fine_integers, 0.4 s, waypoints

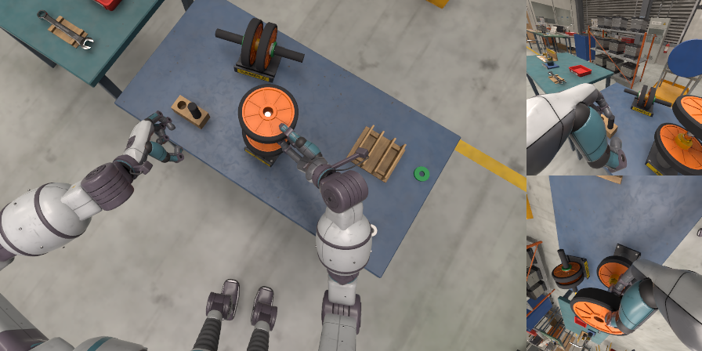R 692 -29 307, 58 81 2, 3 0 -100, 26, tips 22 32 153, 29 79 154, 5 78 155. L 615 265 300, 33 -51 -80, -84 -54 0, 29, tips 24 -24 133, 24 -92 135, 8 -54 93. Camera 408 -39 1154, 18 5 -98, 21 -98 -1
69231,-2888,30703,-15031,4639,-5116,2574,2188,3228,15324,2937,7855,15435,537,7828,15456,61455,26454,29964,23842,-13041,8052,2923,2433,-2358,13324,2436,-9238,13546,844,-5404,9276

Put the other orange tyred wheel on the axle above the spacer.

69252,-2850,24740,-15614,4884,-5044,1081,2359,6319,14325,2956,5961,14742,597,6573,14943,61416,26459,29987,23842,-13042,8057,2993,2429,-2341,13401,2413,-9242,13540,845,-5405,9288
